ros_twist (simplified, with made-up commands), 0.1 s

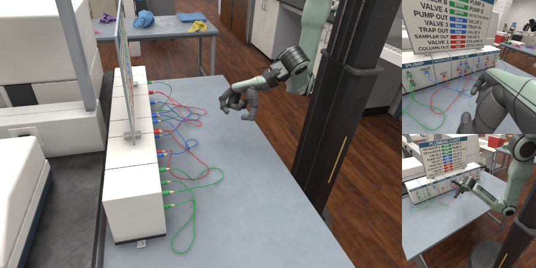R 410 187 177, 35 31 -88, 67 -74 0, 29, tips 22 23 129, 22 90 131, 8 52 89, -13 49 80. Base. Camera 668 951 680, -15 -80 -58, -98 18 0

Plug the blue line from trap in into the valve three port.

finished: true
